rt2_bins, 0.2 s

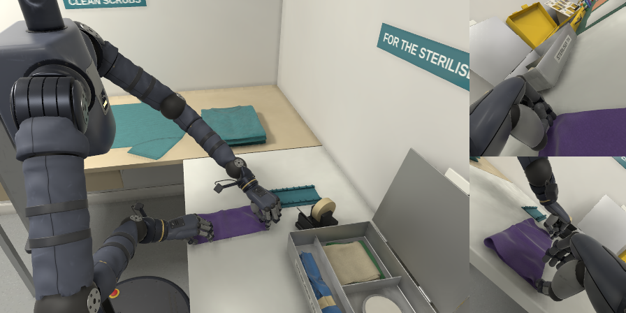R 314 -133 875, 45 6 -89, 88 11 46, 30, tips 15 24 124, 21 69 125, 4 70 126, -12 70 122, -28 72 109. L 534 -148 862, 17 -37 -91, -39 83 -41, 0, tips 21 -44 80, 18 -41 122, 6 -44 74, -10 -40 66, -22 -39 60. Base. Camera 236 -794 1611, 23 80 -56, 96 -28 -1

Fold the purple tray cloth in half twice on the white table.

0 128 128 128 128 128 128 156 127 128 127 128 128 128 128 128 128 128 128 128 128 128 128 128 128 128 128 128 128 255 128 128 128 128 128 128 128 128 128 128 128 128 128 128 128 128 128 128
